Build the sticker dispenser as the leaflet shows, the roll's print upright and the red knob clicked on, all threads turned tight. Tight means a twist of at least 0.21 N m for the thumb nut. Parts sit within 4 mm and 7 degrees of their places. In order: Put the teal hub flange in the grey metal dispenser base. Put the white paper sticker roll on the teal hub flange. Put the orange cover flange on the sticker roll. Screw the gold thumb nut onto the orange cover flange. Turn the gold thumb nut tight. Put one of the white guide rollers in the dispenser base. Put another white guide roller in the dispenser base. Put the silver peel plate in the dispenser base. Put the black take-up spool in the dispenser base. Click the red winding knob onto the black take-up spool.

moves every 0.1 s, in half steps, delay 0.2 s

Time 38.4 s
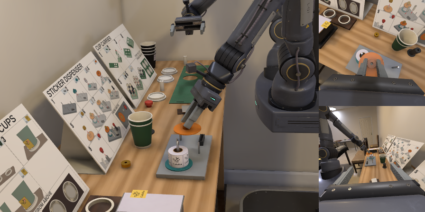C523 R520594653484515402401503516110e587534698 L508632519441580490483500599025e590522533

hold
hold
L503498500
hold
hold
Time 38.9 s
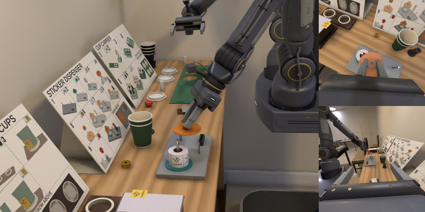C523 R520594653484515402401503516110e587534698 L508631519441580490484500599025e590522533

hold
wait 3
L491500486
L481502473
L477506466
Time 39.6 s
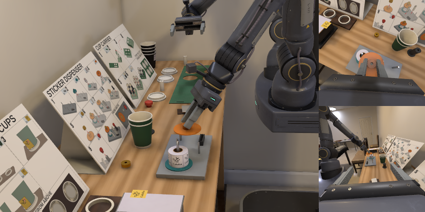C523 R520594654484515402401503516110e587534698 L507632517441580490484500599025e589523533

L473506459
L474504461
L484506476
L493508490
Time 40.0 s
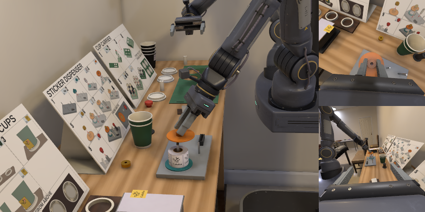C523 R520594653484515402401503516110e587534698 L501633509441580491484500599025e584525528

L500510497
L503508500
hold
L503500500
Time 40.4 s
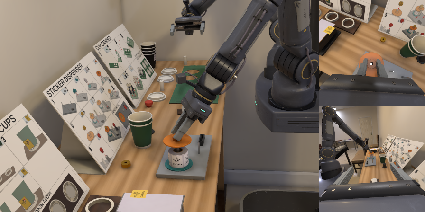C523 R520594653484515402401503516110e587534698 L500635508441580490484500599025e583527525

hold
hold
hold
L501518501
L501534501
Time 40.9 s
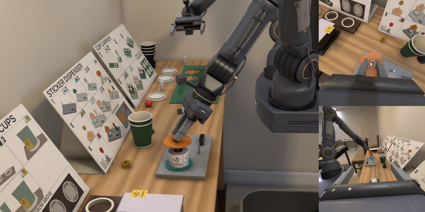C523 R520594653484515402401503516110e587534698 L501635508441580490484500599025e583527525

L503532500
L501522501500500500517
L501510501
hold
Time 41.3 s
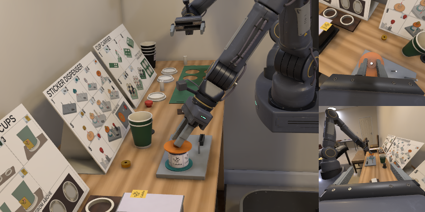C523 R520594653484515402401503516110e587534698 L501642508441580490483500599025e581532517

hold
hold
hold
hold
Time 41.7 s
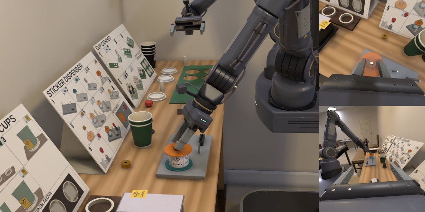C523 R520594653484515402401503516110e587534698 L500642508441580490483500599042e581532517

hold
L500478500
L497460500
L493462504501502499500
L493474504501504496500
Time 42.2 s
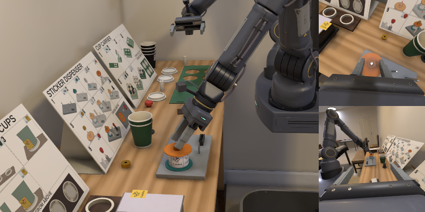C523 R520594653484515402401503516110e587534698 L500638508441580490483500599042e581529522

L493480501500504494500
L493482501499504493500
L493482501499502493500
L493482501500502494500
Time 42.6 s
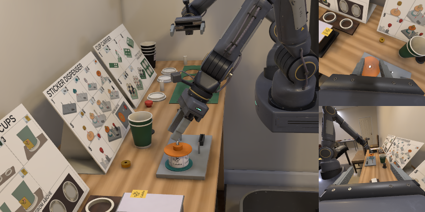C523 R520594653484515402401503516110e587534698 L498633509444582492487500599042e579525532

L487478504500504492500e493498516
L470464507500510480500
L453452510500516472500
L448466513498516467500
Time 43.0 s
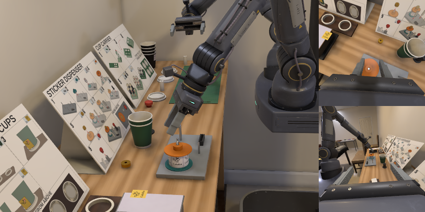C523 R520594653484515402401503516110e587534698 L494628510451587494491502600042e576524537

L446488512500516466500
L449520512501516467500
L448546513500518469500
L448570513498518467500
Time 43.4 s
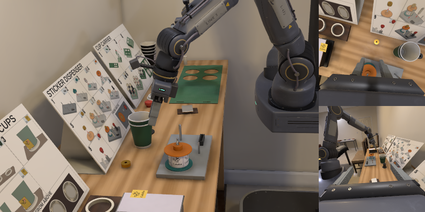C523 R520594653484515402401503517110e587534698 L482625512474597499504503600042e559531543

L449580512500516469500
L446576512501512476500
L446560512500510486500
L453538510500506494500
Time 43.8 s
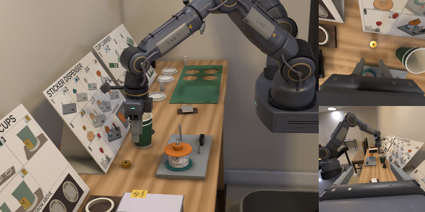C523 R520594653484515402401503517110e588534698 L470641515497600500516500599042e536550546

L469520506
L483508503
hold
hold
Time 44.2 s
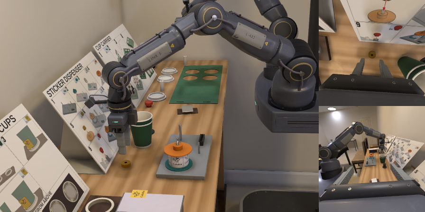C523 R520594653484515402401503516110e588534698 L462648517500600500519500598042e529560546

hold
L503498500
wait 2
L503516500
L500536500
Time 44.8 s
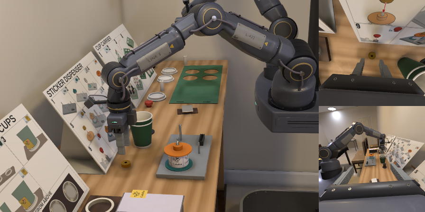C523 R520594653484515402401503516110e588534698 L462647517500600500519500598042e530560546

L500548500
L500546500
L503538500
L503528500
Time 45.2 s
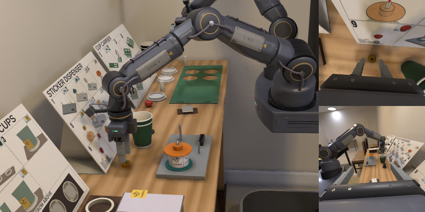C523 R520594653484515402401503516110e588534698 L462657517500600500519500598042e527565545

L503514500
hold
hold
L501498501500500500479
